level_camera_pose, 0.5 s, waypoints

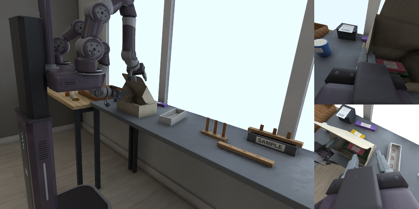R -91 189 1268, 24 65 72, 97 -18 -16, 55. L -222 332 1468, 71 16 69, 70 -1 -72, 7. Base. Camera 445, 2 26 96, 100 -6 0
R477547567524565572597482484055 L444583617571516569570499428007 B500500500

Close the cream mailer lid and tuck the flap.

R477537587490581557593487535066 L444583617571516569570499428006
